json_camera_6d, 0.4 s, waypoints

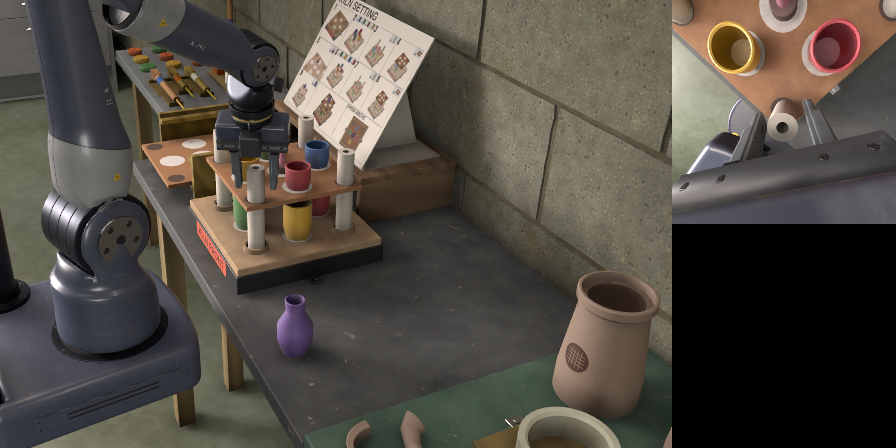R -131 -72 1303, -2 76 65, 100 5 -2, 46. Base. Camera 760, 3 -87 -49
{"arm": {"position": [-0.131, -0.072, 1.303], "rotation": [0.051, -0.652, 0.756, 0.998, 0.049, -0.025], "gripper": 0.046}, "base": [0.000, 0.000, 0.000]}

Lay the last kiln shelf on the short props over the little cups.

{"arm": {"position": [-0.133, -0.117, 1.282], "rotation": [0.062, -0.652, 0.756, 0.998, 0.052, -0.037], "gripper": 0.046}, "base": [0.000, 0.000, 0.000]}
